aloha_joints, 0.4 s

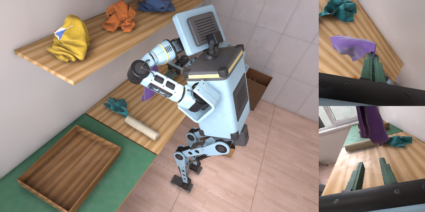R joints 34 38 -14 117 -74 64 118, 413 -124 162, 8 97 -21, 100 -9 1, 34. L joints 139 27 -76 130 82 -99 139, 413 58 386, 60 -9 -79, 45 -78 43, 2. Torso joints 398. Base. Camera -139 1115 1149, 31 -65 -69, -85 -51 10
[2.419, 0.467, -1.320, 2.266, 1.437, -1.732, 2.420, 0.02, 0.591, 0.657, -0.238, 2.046, -1.288, 1.120, 2.064, 0.31, 0.398, 0.000, 0.000, 0.000]

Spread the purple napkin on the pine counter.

[2.401, 0.486, -1.304, 2.275, 1.441, -1.718, 2.712, 0.01, 0.583, 0.638, -0.253, 2.053, -1.304, 1.097, 2.065, 0.31, 0.398, 0.000, 0.000, 0.000]
